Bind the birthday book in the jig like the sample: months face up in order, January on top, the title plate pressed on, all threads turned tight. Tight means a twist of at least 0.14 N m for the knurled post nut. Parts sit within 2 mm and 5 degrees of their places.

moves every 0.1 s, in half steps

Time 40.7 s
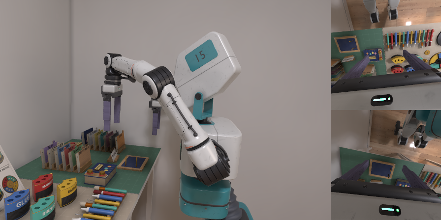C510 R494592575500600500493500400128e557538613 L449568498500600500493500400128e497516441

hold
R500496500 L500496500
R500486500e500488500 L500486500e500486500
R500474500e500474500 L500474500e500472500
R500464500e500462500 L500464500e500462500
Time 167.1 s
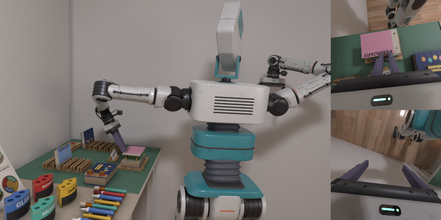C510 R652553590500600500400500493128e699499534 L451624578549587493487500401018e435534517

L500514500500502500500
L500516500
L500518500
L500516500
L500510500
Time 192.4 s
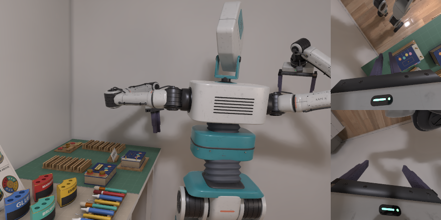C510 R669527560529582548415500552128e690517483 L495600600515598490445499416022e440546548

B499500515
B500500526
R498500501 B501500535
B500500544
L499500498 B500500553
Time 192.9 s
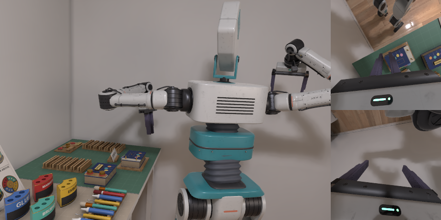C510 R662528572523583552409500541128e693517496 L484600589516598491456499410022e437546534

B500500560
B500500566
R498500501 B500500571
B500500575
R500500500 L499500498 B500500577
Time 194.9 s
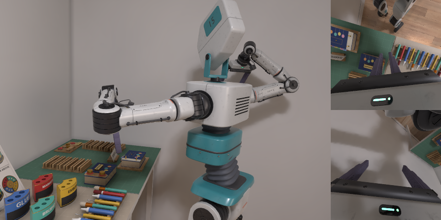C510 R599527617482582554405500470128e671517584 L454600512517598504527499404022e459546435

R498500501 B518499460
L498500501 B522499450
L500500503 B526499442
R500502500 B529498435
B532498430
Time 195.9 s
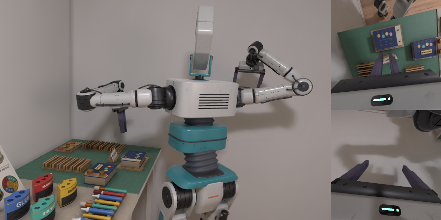C510 R625528616511582556402500519128e672517553 L448600594517598495477499403022e415546522

B528499439
L499500498 B524499447
B519499456
B515499466
L500498497 B510500477
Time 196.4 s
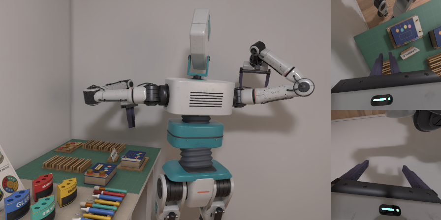C510 R634528612520582553407500536128e669517541 L455600622516598492461499408022e410546560

B505500489
R497498500 L498500497
hold
R500500500
hold
hold
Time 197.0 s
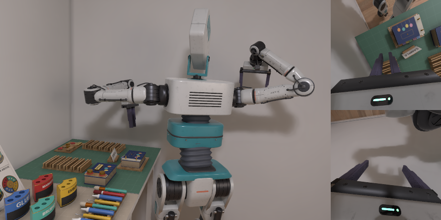C510 R634527612521582553407500537128e668517540 L456600623516598492460499408022e410546563

hold
L469506506502510503500
L434514513505520509512
L412520517506526511500
L403522519507528512500
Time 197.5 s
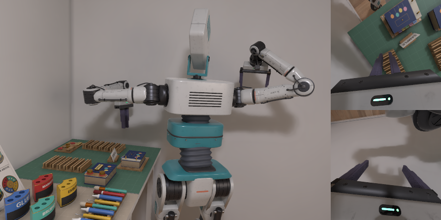C510 R634527612521582553407500537128e668517540 L441604626509599494446500416022e410546561

L397522521511532514500
L396522522512536516500
L396522522514538515500
L399522522515540513500
L397520524517540515500
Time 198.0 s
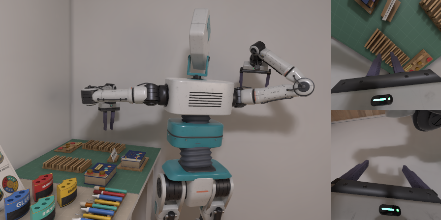C510 R634527612521582553407500537128e668517540 L412610633496600505420500440034e409546555

L398520525517538512500
L401520525519538511500
L401522525520538510500
L401520525519538508500
L404520526519538505500
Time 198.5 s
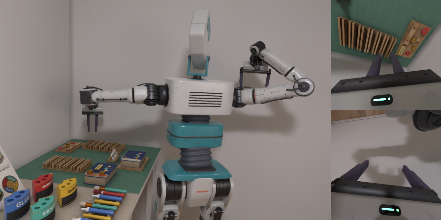C510 R634527612521582553407500537128e668517540 L384616639493597524404500472034e409546550

L405520527521540504500e501504514
L407522526521538504500
L423532524521536504500
L440548521520534503500
L464556515516528501500
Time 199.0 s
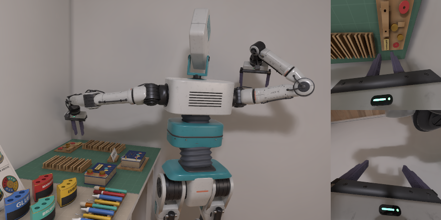C510 R634527612521582553407500537128e668517540 L364624644502592540400500504034e410551560

L487556510512520499500
L500538507507510500500
L502516503
L501502502501500502500
hold
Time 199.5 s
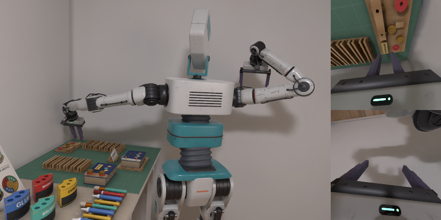C510 R634527612521582553407500537128e668517540 L362632645506589545401500514034e412556565

hold
hold
hold
L501518502
L500536503
L501538504
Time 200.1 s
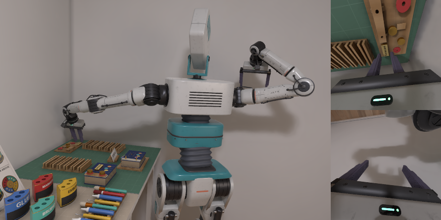C510 R634527612521583553407500537128e668517540 L362637646506589545401500514034e413558567

L500528503
L500516500
hold
hold
L499498498500502500466
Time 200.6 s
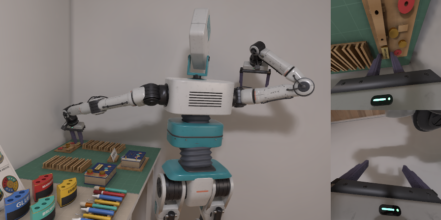C510 R634527612521582553407500537128e668517540 L363640646506589545401500513034e414560570

hold
L501500502500500500500
hold
hold
hold
hold
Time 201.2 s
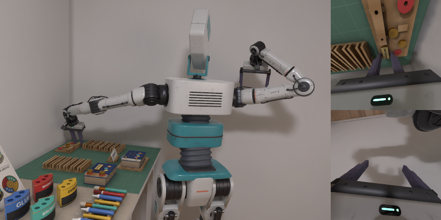C510 R634527612521582553407500537128e668517540 L363640646506589545401500514034e415560570

hold
hold
hold
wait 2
L500476500
L500450500
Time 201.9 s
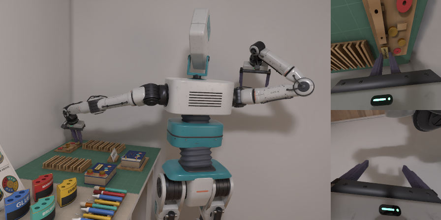C510 R634527612521583553407500537128e668517540 L362636646506589545401500514021e414559569

L499430498
L500424500
L500436500
L501454502
L501476502
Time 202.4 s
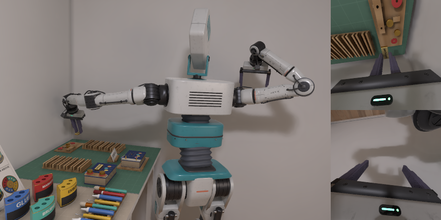C510 R634527612521582553407500537128e668517540 L362620646506589545401500514021e411552563

hold
hold
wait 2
B496500502
B486500507
B471500514
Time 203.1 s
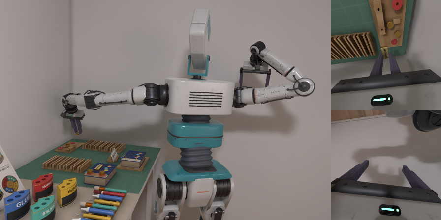C510 R634528611520583552407500536128e669517539 L362621643506589545401500513021e411552559

B457499521
L500494493 B448499525
B443499527
L500500500 B443498527
B448498526
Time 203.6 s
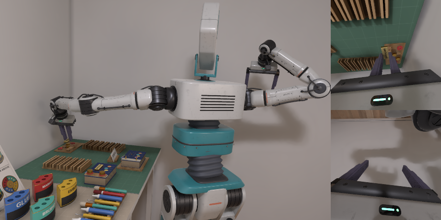C510 R636527591515582554404500528128e677517523 L362620597502589546400500504021e419552519

B457499522
B469500515
L501504504 B484500508
L501504504497500500500
hold
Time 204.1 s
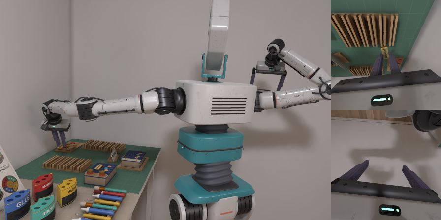C510 R638527581512582555403499523128e682517516 L364620573499589546400500499021e425552498

hold
L499498498
hold
hold
hold
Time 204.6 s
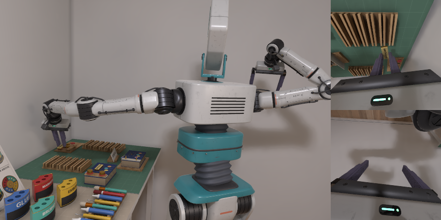C510 R637527582512583555403500523128e682517516 L364620574499589545400500499021e424552499

L528500504
L560500509500502500500
L583500509500504500500
L595500513
L601500513500504497500
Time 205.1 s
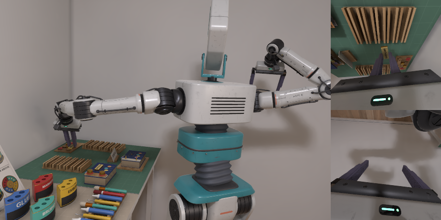C510 R637527582513582555403500523128e682517516 L381620576499589545400499500021e425549486

L601500513500506497500
L601500516502506499500
L601500516500506500500
L599500515499506498500
L598500513500506497500
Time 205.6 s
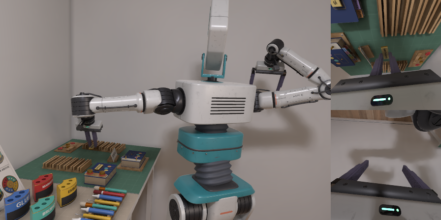C510 R637527582513583555403500523128e682517516 L408620580502589545400499505021e425545479

L599500515
L599500515500504500500
L599500515500506500500
L599500515499506498500
L599500515499504498500e495512524
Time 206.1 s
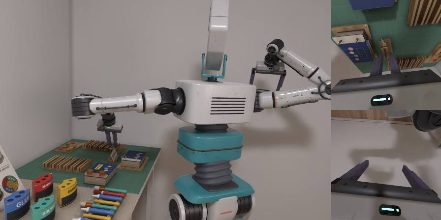C510 R637527582513582555403500523128e682517516 L436620584504589545400500509021e425547480

L598500516502504499500
L597502514502506499500
L593510512
L560526509499504498500
L528538504
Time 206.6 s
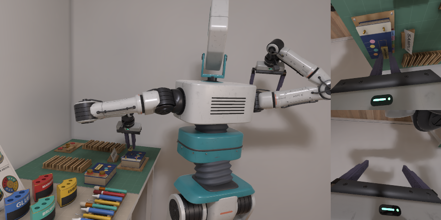C510 R638527582513583555403500523128e682517516 L460623588506589545401500513021e425554489

L508526501
hold
L500500500
hold
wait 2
L498500501501500502500
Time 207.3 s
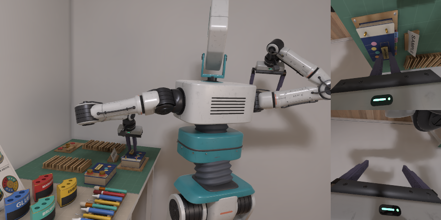C510 R637527582512582555403500523128e682517516 L461626588507589545401501514021e425555490

hold
L498500501
hold
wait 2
L500506497
L499512496
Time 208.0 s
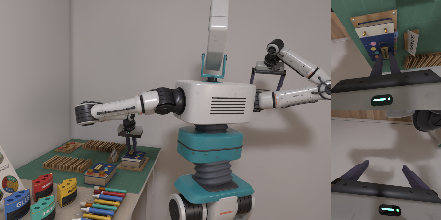C510 R637527582512582555403500523128e682517516 L461627588506589545401500514021e425555490

L498514497
L499512498
L500510500
L500506500
L500506500
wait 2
L500510500
